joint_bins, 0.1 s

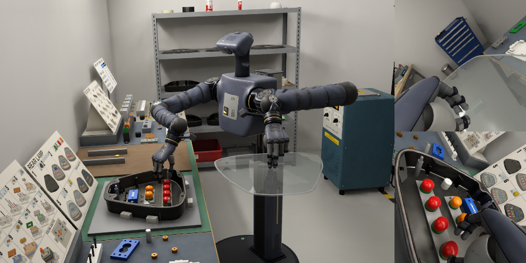R joints 77 3 -88 89 42 -79 72, 533 126 76, 0 0 -100, 96 28 0, 34, tips 16 23 125, 24 72 125, 6 72 125, -10 40 66, -21 39 59. L joints 64 119 -59 131 57 -77 82, 331 573 234, 10 16 -98, -49 -85 -19, 7, tips 16 -36 124, 23 -58 125, 7 -58 126, -10 -43 56, -22 -42 51. Torso joints 703. Base. Camera 1133 1552 734, -45 -84 -29, -88 48 -4

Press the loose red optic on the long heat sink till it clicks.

126 129 127 128 125 129 129 92 128 128 128 128 128 128 128 128 128 128 128 128 128 128 128 128 129 128 129 128 128 128 0 128 128 128 128 128 128 128 128 128 128 128 128 128 128 128 128 128 128 128
